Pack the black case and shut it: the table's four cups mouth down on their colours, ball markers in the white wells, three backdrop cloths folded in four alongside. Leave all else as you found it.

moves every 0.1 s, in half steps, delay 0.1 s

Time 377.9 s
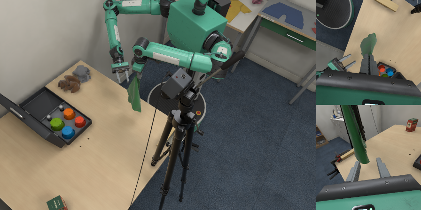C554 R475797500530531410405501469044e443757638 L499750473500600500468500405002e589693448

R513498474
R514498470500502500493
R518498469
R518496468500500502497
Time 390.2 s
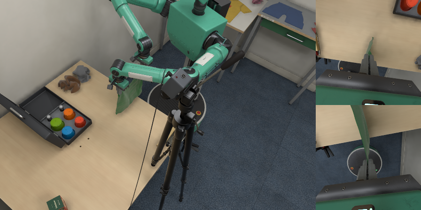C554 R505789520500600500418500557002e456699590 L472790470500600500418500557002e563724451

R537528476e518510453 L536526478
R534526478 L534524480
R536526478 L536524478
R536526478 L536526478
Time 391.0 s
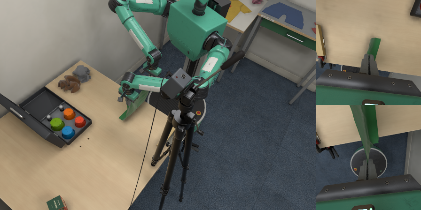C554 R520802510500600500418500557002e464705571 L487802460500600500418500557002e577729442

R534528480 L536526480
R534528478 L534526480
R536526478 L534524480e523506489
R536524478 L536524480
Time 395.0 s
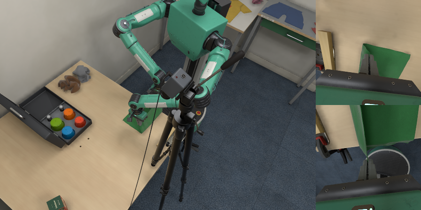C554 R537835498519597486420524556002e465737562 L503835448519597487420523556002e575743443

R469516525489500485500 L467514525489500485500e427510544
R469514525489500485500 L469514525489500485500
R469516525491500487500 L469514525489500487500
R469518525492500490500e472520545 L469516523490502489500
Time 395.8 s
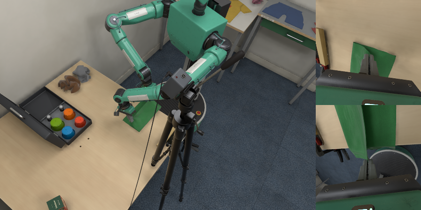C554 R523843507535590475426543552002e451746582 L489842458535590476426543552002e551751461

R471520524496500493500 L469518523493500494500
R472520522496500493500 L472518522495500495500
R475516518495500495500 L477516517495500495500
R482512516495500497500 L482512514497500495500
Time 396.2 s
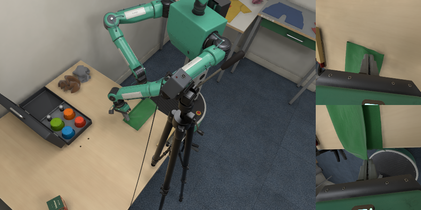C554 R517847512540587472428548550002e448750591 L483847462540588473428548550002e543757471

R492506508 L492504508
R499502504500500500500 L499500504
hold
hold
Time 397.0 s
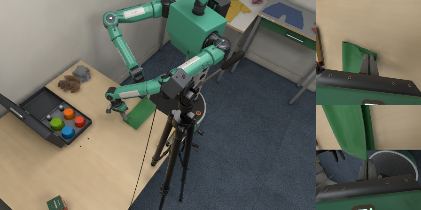C554 R515849513541587471429550550002e447751593 L481848464541587472429550550002e542758474

hold
hold
R502498500500500500514 L504498501500500500514
hold
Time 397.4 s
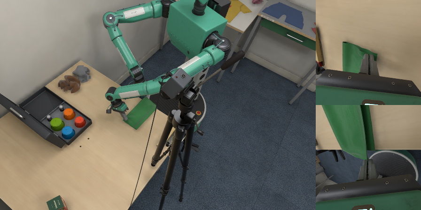C554 R515849513541587471429550550012e447751593 L481848464541587472429550550006e542758474

hold
L502498500
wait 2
R499498504 L497498505
R497498505 L489496510
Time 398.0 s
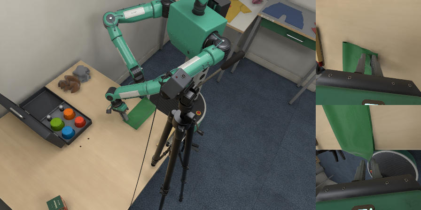C554 R514849514541587471429550550016e447751594 L481848464541587472429550550016e542758474

R494496509 L484494515
R491496510 L479490517
R489496510500500498500 L474486520500500502500
R489494510 L472478522501500504500
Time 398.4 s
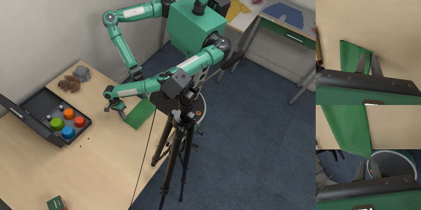C554 R512848515541586471429550550016e446751596 L476847467541587472429550550016e538759479

R489494510 L475468516504498509500
R489492512e495490511 L484454508505494514500
R489490512e495490513 L495440495508486518500
R489486512 L506428485508482525500
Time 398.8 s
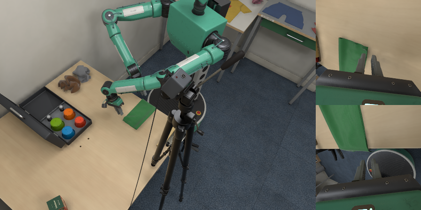C554 R509847517541586471429551550016e445749599 L472838469534591476423541548016e540753475

R492486515 L511424480510480527500
R492484515500500500505 L518424478510478525500
R495484513 L534434471509474521500
R495480511499504498514 L550440463506472518500
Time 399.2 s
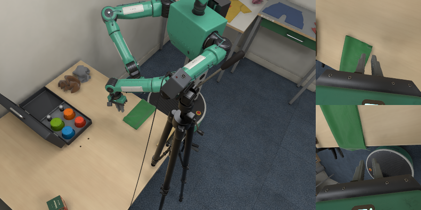C554 R507844520542586471429551550021e444747603 L475823464520597486410524536016e553741459

R501472511495508495500 L562446460507470514500
R506466508492510492514 L562446460507468514500
R510464509492512492500 L561448462507468514500
R511462507492512490514 L562446460505470514500e582468454
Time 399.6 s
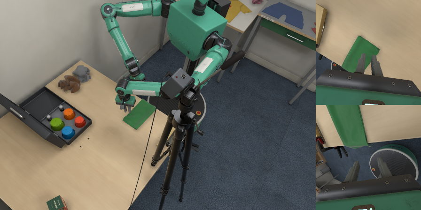C554 R508838522544583464436556552049e442745610 L487813456511599494402512516016e571734445

R513462507492512490500 L562446460505470514500
R513462507492512490507 L557448461505470514500
R509470506494510492500 L549456469505474512500
R507476504495508495500 L537468476504482507500
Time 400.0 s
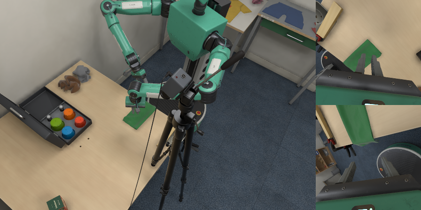C554 R510831523546578456444563554070e441744617 L499802448502600499400502496016e589729437

L520482486503490505500
hold
hold
R501498502
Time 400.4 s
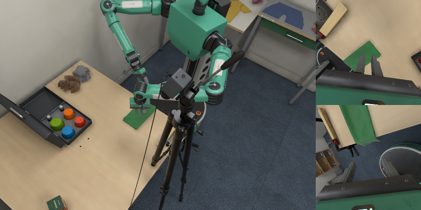C554 R510829523546577455446564554070e441744618 L501800446500600500400500491016e593728436

hold
hold
R504498501498500500500
R509500498497500497500
R518500492493500494500e503510488
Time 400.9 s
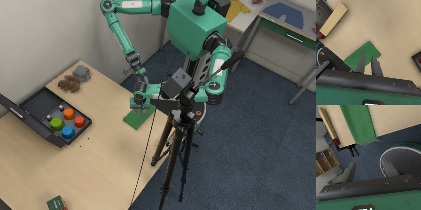C554 R511829523546576454446565553070e441744618 L501800446500600500400500491016e593728436

R529500485490498491500e503520486
R541498477485498486500e505536487
R550498471482498483500
R558494465476500480500
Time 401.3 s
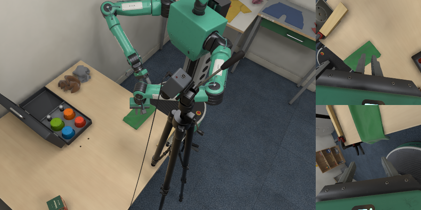C554 R518829518554566448452575546070e442750615 L501800446500600500400500491016e593728436

R566492461470502478500
R568488457467504475500
R567484453466508473500
R562480452462514472500
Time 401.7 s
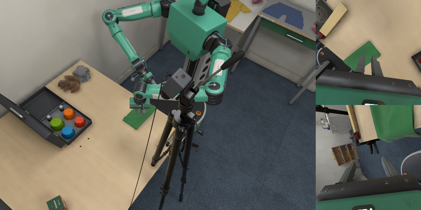C554 R531827509562543434467590529070e445766613 L501800446500600500400500491016e593728436

R555478452461520474500e537594491
R547476454461528474500e543596494
R534478455463534474500e550600498
R520486460467540477500e558606506
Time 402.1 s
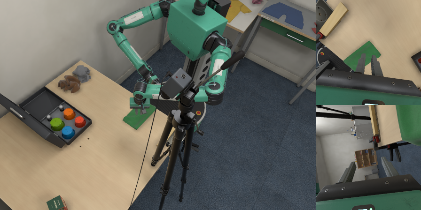C554 R540823499553512416488599507070e454785611 L501800446500600500400500491016e593728436

R504492466470546480500e565602512
R492502475476552482500e572598516
R481512485482554483500e575592521
R472524495489558487500 L501498502
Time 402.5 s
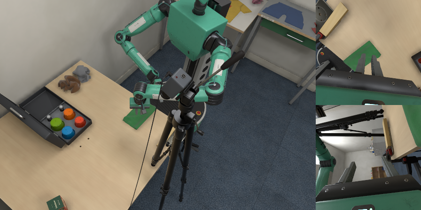C554 R539824493522491403501600491070e468805614 L501800446500600500400500491016e593728436

R467534506496558491500
R469542517502558492500
R468550527506556493500
R473554534512552495500
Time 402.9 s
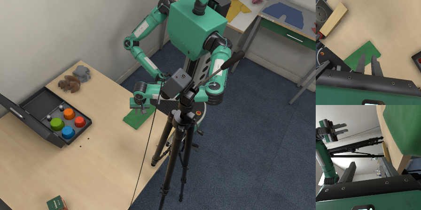C554 R532832496482491402502599490070e484820620 L501800446500600500400500491016e593728436

R476556539516546496500
R481552543516542496500
R485548542515536498500e562532526
R491540537515528498500
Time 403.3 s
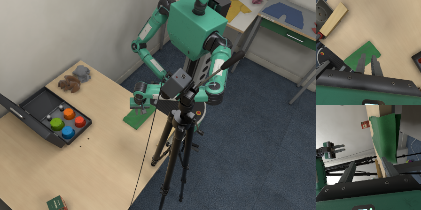C554 R528844504453502412504600500070e498828625 L501800446500600500400500491016e593728436

R494532532513522499500
R496520524509516498500
R500512515506510500500
R500504506
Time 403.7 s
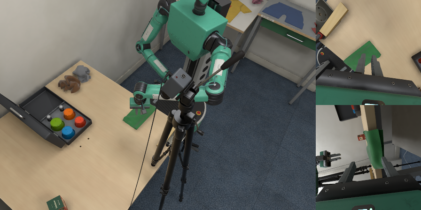C554 R527849508443509418505600507070e504831628 L501800446500600500400500491016e593728436

R500500502500500500500
hold
hold
R501498502500500500497
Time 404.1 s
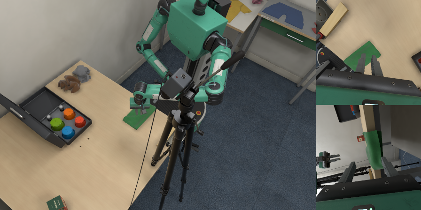C554 R527849508443509418505600507070e504831628 L501800446500600500400500491016e593728436

R500502500
R498506500
R496508499500500500494
R496510499
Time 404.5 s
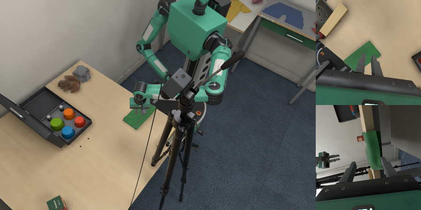C554 R526850508443509418505600508061e504831627 L501800446500600500400500491016e593728436

R497510497
R497510497
R497508497
R496508499500500500494
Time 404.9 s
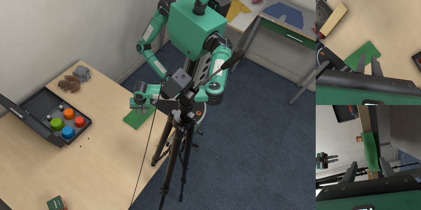C554 R526853507443509418505600508061e504831627 L501800446500600500400500491016e593728436

R497508497
R497510497
R497508497
R495510497
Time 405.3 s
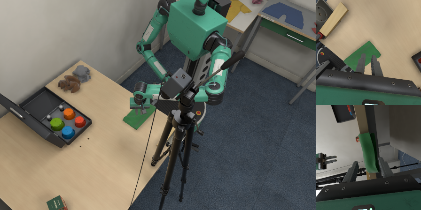C554 R525855506443509418505600508055e504831626 L501800446500600500400500491016e593728436

R495508497
R495504495
R495502495
R494500492
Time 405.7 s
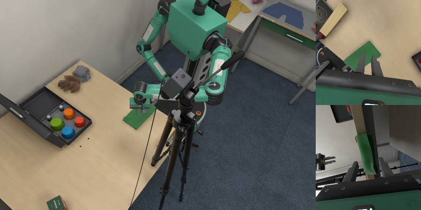C554 R524856505443509418505600508055e504831625 L501800446500600500400500491016e593728436

R494500492
R494498492
R494498492
R494498492
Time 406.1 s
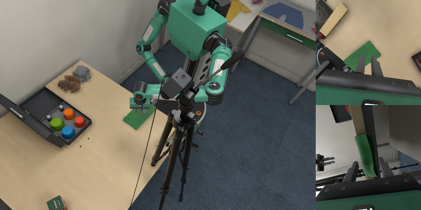C554 R522856503443509418505600508055e504831624 L501800446500600500400500491016e593728436

R494498492
R494498492
R494498492
R494498492
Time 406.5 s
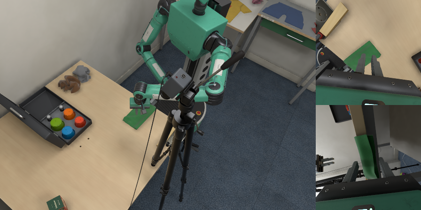C554 R521856501443509418505600508055e504830622 L501800446500600500400500491016e593728436

R494498492
R494498492
R494498492
hold
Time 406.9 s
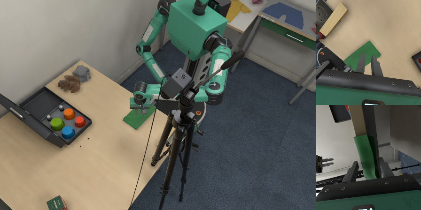C554 R519856499443509418505600508055e503830621 L501800446500600500400500491016e593728436

hold
hold
R498498500
R497498497498500501500
R493496494
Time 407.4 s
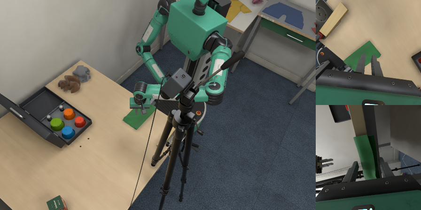C554 R519856498443509418505600507055e503830620 L501800446500600500400500491016e593728436

R495496495
R495490497
R500490500
R503490505e492498498
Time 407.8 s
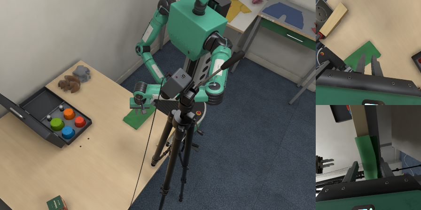C554 R518855497443508418505600507055e503830620 L501800446500600500400500491016e593728436

R506490508
R506492510
R505494512
R505496512
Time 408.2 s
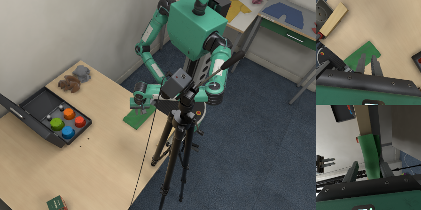C554 R519854499443508418505600507055e502830621 L501800446500600500400500491016e593728436

R507494512
R507494512
R508494510
R506492508
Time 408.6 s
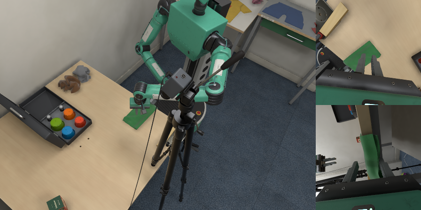C554 R520853501443508418505600507055e502830622 L501800446500600500400500491016e593728436

R504490507
R502488507
R501486504
R501490504
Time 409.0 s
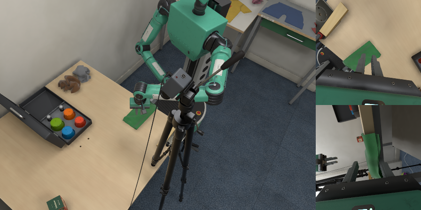C554 R521851502443508418505600507055e502830623 L501800446500600500400500491016e593728436

hold
hold
R500498502500500500491
R501498502
